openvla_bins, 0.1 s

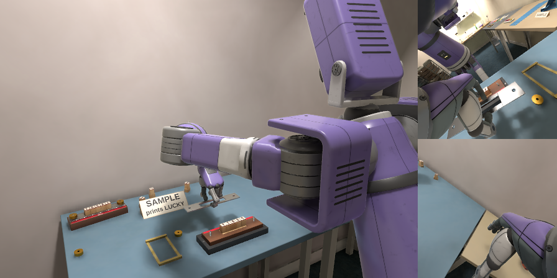R 462 61 1151, 1 96 27, -49 -23 84, 96, tips 15 -12 123, 21 106 124, 4 106 125, -13 107 122. L 2 218 971, 1 96 27, -49 -23 84, 19, tips 15 -23 107, 17 -69 108, 6 -45 63, -10 -43 56. Base. Camera 561, -1 -96 -27

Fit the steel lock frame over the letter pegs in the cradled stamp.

128 128 128 128 128 128 255 128 128 128 128 128 128 128 128 128 128 128 128 138 131 120 128 128 128 10 128 128 128 128 128 128 128 128 128 128 128 128 128 128 128
